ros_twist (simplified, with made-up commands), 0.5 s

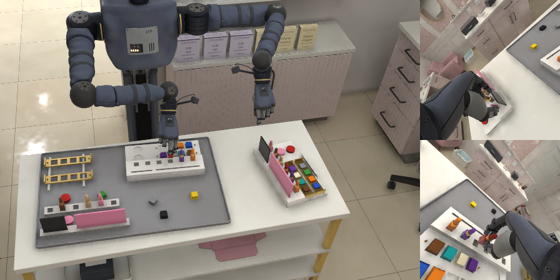R 481 51 107, 10 -11 -99, 99 -6 11, 13, tips 15 32 124, 24 59 125, 6 60 125, -10 42 56, -22 42 51. L 460 391 197, 1 0 -100, -100 10 -1, 21, tips 15 -22 124, 15 -72 125, 6 -43 74, -10 -40 66, -21 -39 60. Base. Camera 1764 -155 1468, -68 19 -71, 22 97 5

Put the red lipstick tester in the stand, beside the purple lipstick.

right_twist: {linear: {x: -0.001, y: 0.002, z: -0.005}, angular: {x: 0.00, y: 0.00, z: 0.00}}
right_gripper: {position: 0.000}
right_thumb: {thumb_x: 0.002, thumb_y: 0.002, thumb_z: 0.002}
right_index: {index_x: 0.000, index_y: 0.000, index_z: 0.000}
right_middle: {middle_x: 0.000, middle_y: 0.000, middle_z: 0.000}
right_ring: {ring_x: -0.002, ring_y: 0.002, ring_z: 0.000}
right_little: {little_x: 0.000, little_y: 0.000, little_z: 0.000}
left_twist: {linear: {x: 0.000, y: 0.000, z: 0.000}, angular: {x: 0.00, y: 0.00, z: 0.00}}
left_gripper: {position: 0.021}
left_thumb: {thumb_x: 0.000, thumb_y: 0.000, thumb_z: 0.000}
left_index: {index_x: 0.000, index_y: 0.000, index_z: 0.000}
left_middle: {middle_x: 0.000, middle_y: 0.000, middle_z: 0.000}
left_ring: {ring_x: 0.000, ring_y: 0.000, ring_z: 0.000}
left_little: {little_x: 0.000, little_y: 0.000, little_z: 0.000}
cmd_vel: {linear: {x: 0.000, y: 0.000}, angular: {z: 0.000}}
